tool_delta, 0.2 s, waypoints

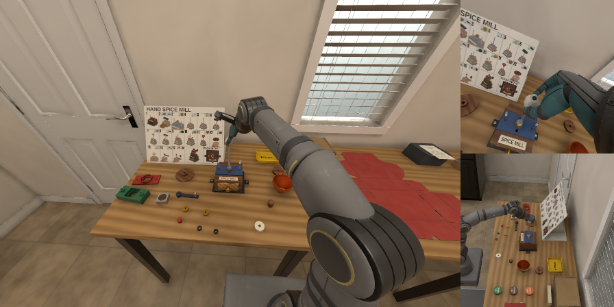R -2 329 494, -40 91 9, 25 1 97, 17, tips 13 17 105, 13 56 105, 6 37 56. Base. Camera 571, 0 63 78, 100 0 0

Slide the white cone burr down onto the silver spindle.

R494500513501500500485t500504500i501495499m500500500
